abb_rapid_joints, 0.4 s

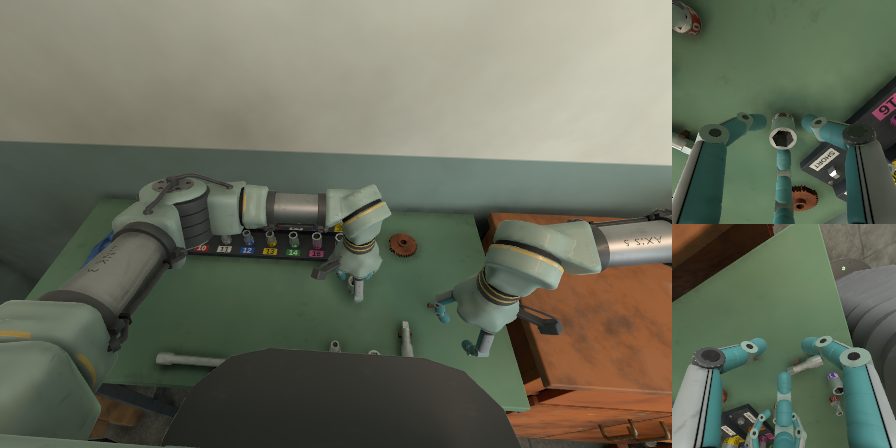R joints 87 51 -113 138 -137 89 121, 324 -215 97, 0 0 -100, -55 84 0, 46, tips 0 -31 146, 27 15 146, -27 16 146. L joints 69 11 -93 94 -143 102 119, 437 -19 35, 0 0 -100, 40 92 0, 46, tips 0 31 147, 27 -15 147, -27 -16 146. Torso joints 474. Base. Camera 103 3 645, 63 4 -77, 6 -100 0
T_ROB_R: MoveAbsJ [87.5,50.5,-112.8,138.3,-136.8,89.3,121.2], vmax, fine, tool0;
T_ROB_R: g_MoveTo 46.3;
T_ROB_R: Set_thumb [0.0,-31.1,146.4];
T_ROB_R: Set_index [27.3,15.3,146.4];
T_ROB_R: Set_middle [-26.7,15.7,146.5];
T_ROB_L: MoveAbsJ [69.2,10.7,-92.9,94.1,-143.0,102.5,119.4], vmax, fine, tool0;
T_ROB_L: g_MoveTo 46.3;
T_ROB_L: Set_thumb [0.0,31.3,146.6];
T_ROB_L: Set_index [26.7,-15.3,146.8];
T_ROB_L: Set_middle [-27.1,-15.7,146.4];
Set_torso [474.0];
Set_base [0.0,0.0,0.0];

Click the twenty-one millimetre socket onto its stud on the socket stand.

T_ROB_R: g_MoveTo 46.5;
T_ROB_R: Set_thumb [0.0,-30.7,145.8];
T_ROB_R: Set_index [28.3,15.8,146.5];
T_ROB_R: Set_middle [-27.0,15.9,146.6];
T_ROB_L: MoveAbsJ [69.2,10.6,-93.0,94.0,-142.9,102.4,118.9], vmax, fine, tool0;
T_ROB_L: g_MoveTo 44.3;
T_ROB_L: Set_thumb [0.0,27.4,146.6];
T_ROB_L: Set_index [22.9,-13.4,146.8];
T_ROB_L: Set_middle [-23.6,-13.7,146.3];
